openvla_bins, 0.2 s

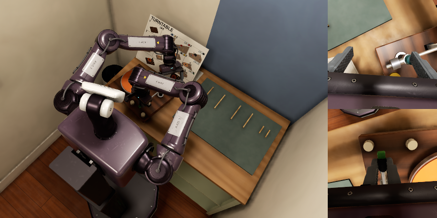R -120 -28 1338, -5 46 89, -69 -66 30, 15. L 45 -142 1373, 10 81 58, -94 27 -21, 110. Base. Camera 1293, 6 -47 -88

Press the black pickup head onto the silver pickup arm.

128 128 128 128 128 128 18 128 128 128 128 128 128 255 128 128 128
